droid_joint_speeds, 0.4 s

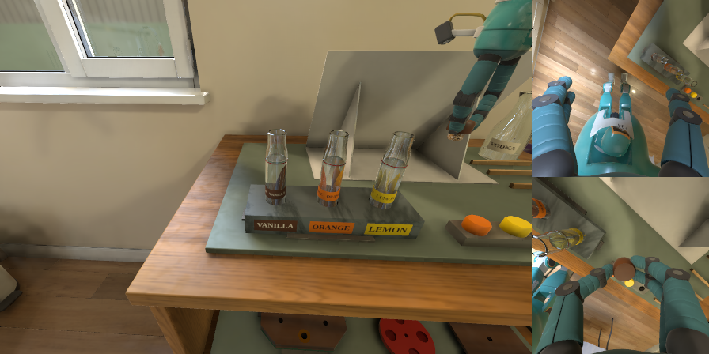R joints 95 109 -99 115 -79 70 -78, 343 -462 182, 3 2 -100, 19 -98 -1, 22, tips 0 -16 144, 12 22 146, -12 23 145. L joints 121 32 -67 71 -69 107 -19, 439 -22 428, 1 0 -100, 0 -100 0, 126, tips 0 75 145, 12 -74 147, -12 -74 147. Torso joints 481. Base. Head -27 31. Camera 188 -41 280, 76 -39 -52, -45 -89 0

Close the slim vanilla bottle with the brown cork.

[0.33, -0.48, 0.01, -0.02, 0.09, 0.17, 0.38, 0.94, 0.000, 0.000, 0.000, 0.000, 0.000, 0.000, 0.000, 0.000, 0.000, -0.01, 0.00, 0.00, 0.00, 0.00, 0.00, 0.00, 0.00, 0.000, 0.000, 0.000, 0.000, 0.000, 0.000, 0.000, 0.000, 0.000, 0.001, 0.000, 0.000, 0.000, 0.00, 0.00]
